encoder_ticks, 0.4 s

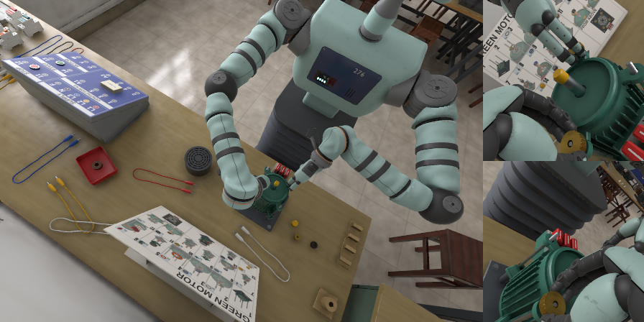R joints 78 25 -67 60 154 -119 -64, 466 -41 974, 0 -1 -100, -90 44 0, 19, tips 12 23 104, 20 55 105, 5 54 105. L joints 72 44 -78 134 72 -109 129, 368 53 974, -1 0 -100, -98 19 1, 19, tips 14 -24 103, 20 -55 105, 5 -55 104. Torso joints 305. Base. Camera 748 -42 1659, -44 -12 -89, -52 84 15
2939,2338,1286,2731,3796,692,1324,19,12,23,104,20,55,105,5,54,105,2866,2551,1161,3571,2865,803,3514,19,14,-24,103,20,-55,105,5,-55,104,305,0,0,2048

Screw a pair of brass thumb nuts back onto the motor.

2850,2521,1310,3036,3487,1189,1688,3,15,43,98,19,47,103,5,47,102,2852,2698,1179,3507,2885,1382,2594,2,14,-41,99,19,-48,103,4,-48,102,306,0,0,2048
